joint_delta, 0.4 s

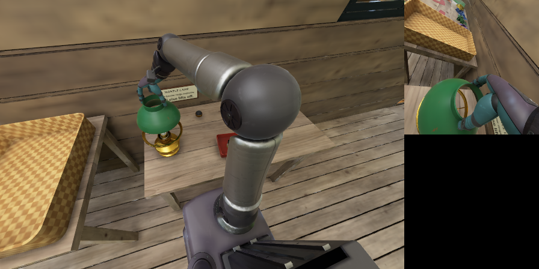R joints -11 12 1 84 30 60 -56, 520 193 362, -1 0 -100, 52 85 0, 85, tips 15 -2 125, 24 98 126, 6 98 126, -10 42 56, -22 42 51. Torso joints 591. Base. Head -17 52. Camera 14 133 729, 59 -18 -79, -29 -96 0

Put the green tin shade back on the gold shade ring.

R496509507525508465488485t501525501i499485502m500489500r500500500l501499500 E500500
